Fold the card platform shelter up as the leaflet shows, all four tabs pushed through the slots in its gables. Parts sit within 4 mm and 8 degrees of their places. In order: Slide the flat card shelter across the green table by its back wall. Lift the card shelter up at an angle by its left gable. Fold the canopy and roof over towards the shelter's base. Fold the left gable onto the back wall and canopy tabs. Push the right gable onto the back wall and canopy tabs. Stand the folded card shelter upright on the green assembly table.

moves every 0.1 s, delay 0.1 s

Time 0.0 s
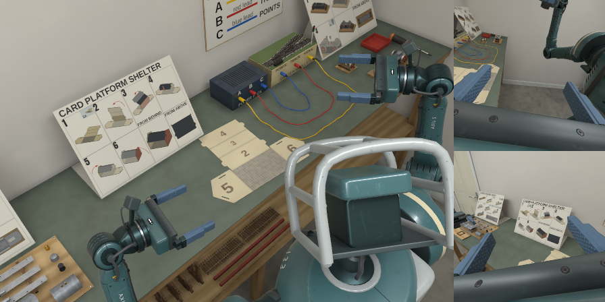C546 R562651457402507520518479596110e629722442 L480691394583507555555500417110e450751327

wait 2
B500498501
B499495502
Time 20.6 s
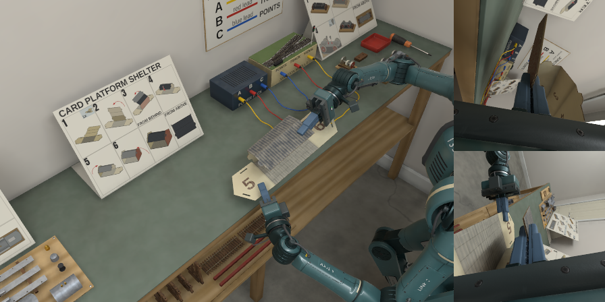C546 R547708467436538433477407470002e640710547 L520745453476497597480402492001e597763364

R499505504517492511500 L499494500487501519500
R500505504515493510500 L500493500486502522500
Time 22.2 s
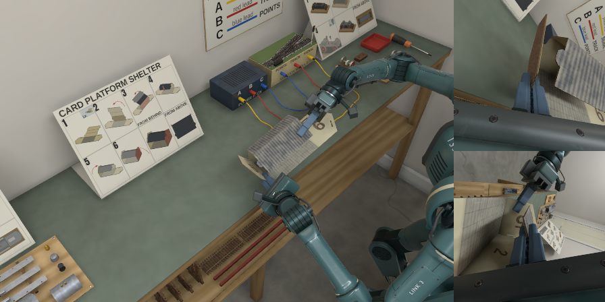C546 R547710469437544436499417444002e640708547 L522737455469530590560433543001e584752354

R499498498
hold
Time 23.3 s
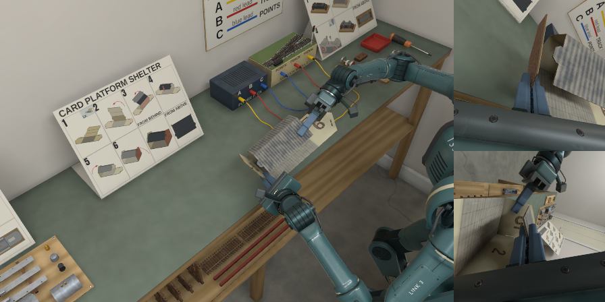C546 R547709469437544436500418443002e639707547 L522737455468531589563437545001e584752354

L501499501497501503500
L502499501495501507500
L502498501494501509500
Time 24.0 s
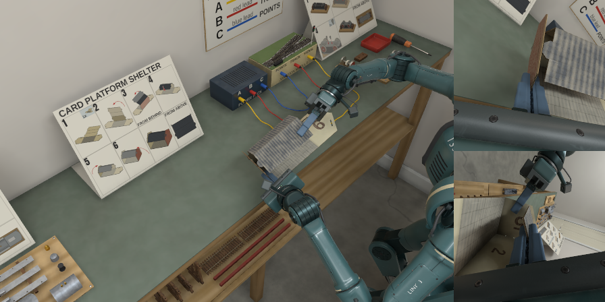C546 R547709469437544436500418443002e639707547 L523736455463535586572453550001e582750353

L503499502494501509500
R499501498501500501500 L503499502495501507500
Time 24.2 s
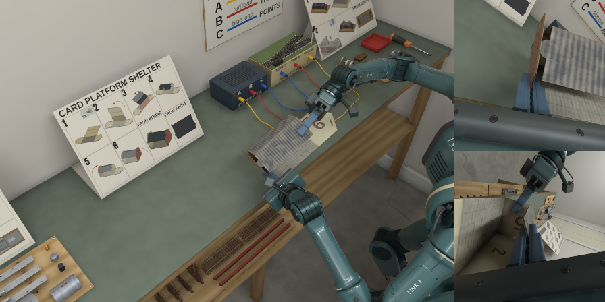C546 R547709469437544436500417444002e639707547 L523736456462536585575458551002e582750353

R498501498 L503500502497500504504
hold
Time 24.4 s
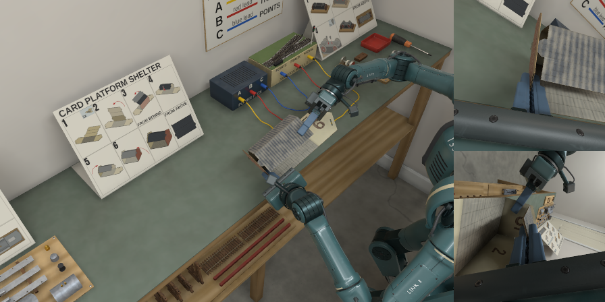C546 R547709469437544436501418443002e640707547 L523735455461536585577462552003e582749353

hold
hold
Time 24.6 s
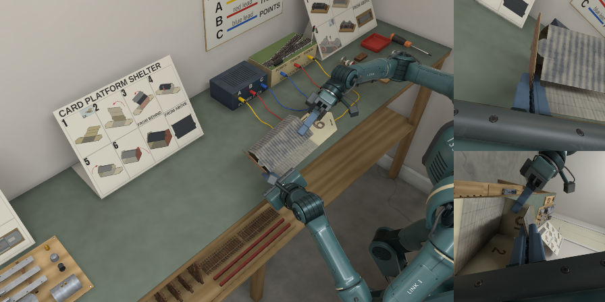C546 R547709469438544435501418443002e640707547 L523735456460535585577462552003e582750353

hold
L501501501500500497500
L500501501503500492500
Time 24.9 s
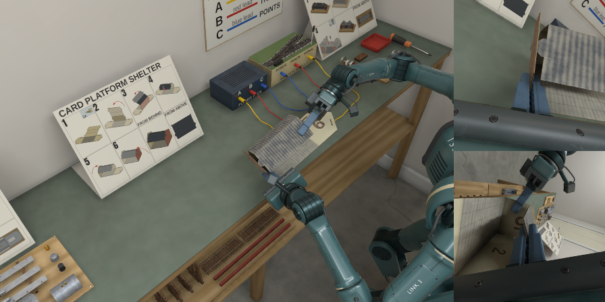C546 R547709469438544435501418443002e639707547 L523735456461535585576461552003e582750353

L499502500505500490500
L499502500506500490500
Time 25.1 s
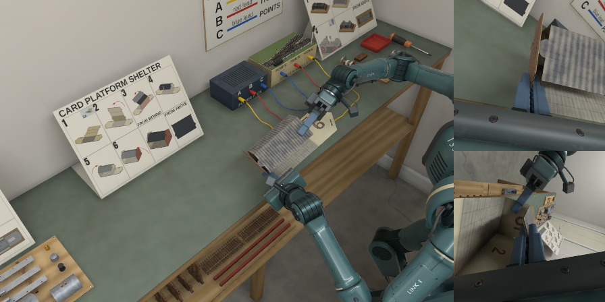C546 R547709469437544436501418443002e639707547 L523736456463535586573454550001e582750353

L499501499504500493504
hold
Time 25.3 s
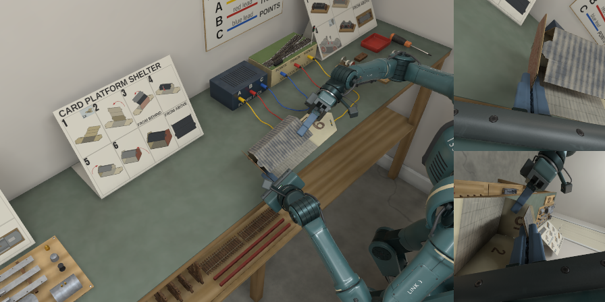C546 R547709469437544436500418443002e639707547 L523736455465534587570448548001e582750353

L500500500
hold
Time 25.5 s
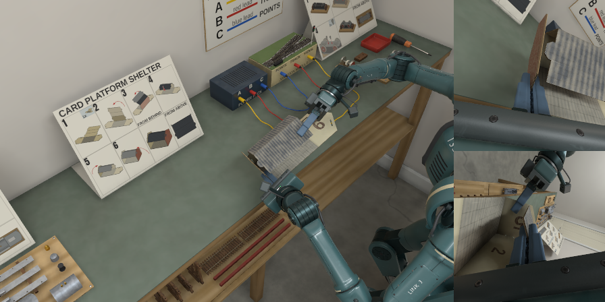C546 R547709469437544436500418443002e639707547 L523736455465534587570447548001e582750353

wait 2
R500501500
L501500500500500500500
R500501500
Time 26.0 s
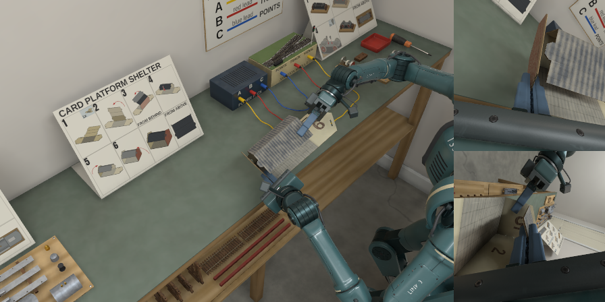C546 R547709469437544436500418443002e639707547 L523736455465534587570447548001e583750353

hold
hold
L501499501498500503500
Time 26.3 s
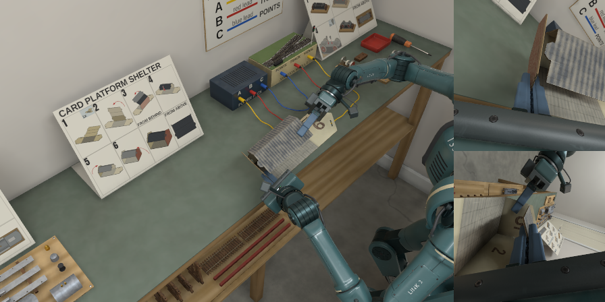C546 R547709469437544436500418443002e639707547 L523736455465534587570447548001e583751353

L502498502496500506500
L502498502495501507500
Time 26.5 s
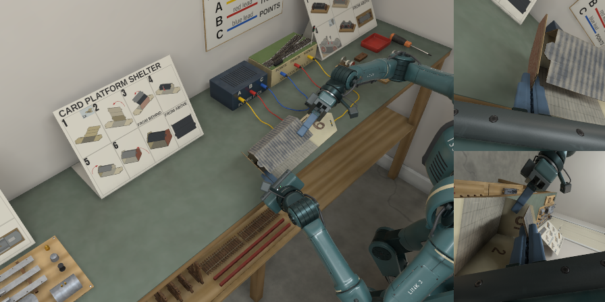C546 R547710469437544436500418443002e639707547 L523736455464534587571450550001e582750353

L503499501495501507500
L503499501495501507500
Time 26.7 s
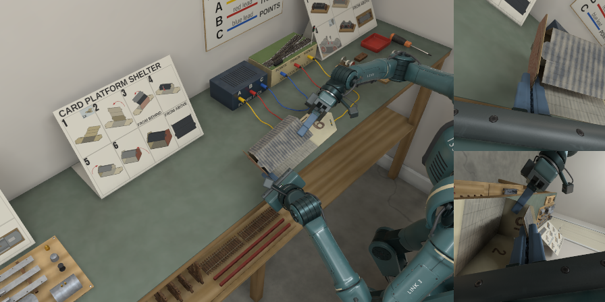C546 R547710469437544436500418443002e639707547 L523736456463536586574456551001e582750353

L502499501496501507500
L501499501
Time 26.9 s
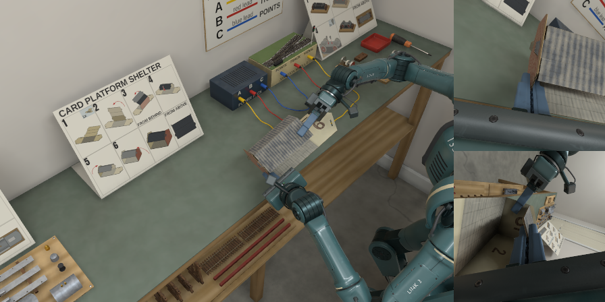C546 R547710469437544436500418443002e639707547 L524736456461537584576461552001e581749353

L501500501499500502500
hold
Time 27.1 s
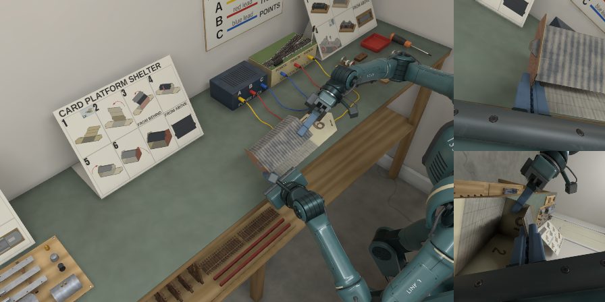C546 R547710469437544436500418443002e639707547 L524735456460537584577464552001e581749353

hold
R499500499500500500519
